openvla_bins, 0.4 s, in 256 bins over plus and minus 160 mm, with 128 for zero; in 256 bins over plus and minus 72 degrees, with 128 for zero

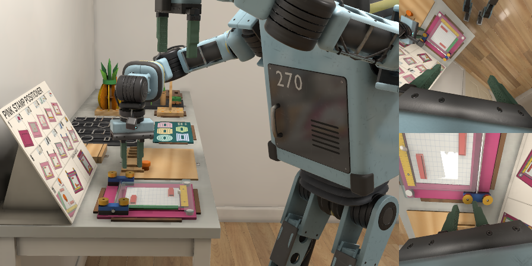R -187 83 1404, -4 97 25, -94 5 -33, 31. L -48 -175 1061, -4 97 25, 54 23 -81, 110. Base. Camera 1325, 4 -97 -25

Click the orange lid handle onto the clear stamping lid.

139 111 183 131 67 112 93 128 128 128 128 128 128 255 128 128 128
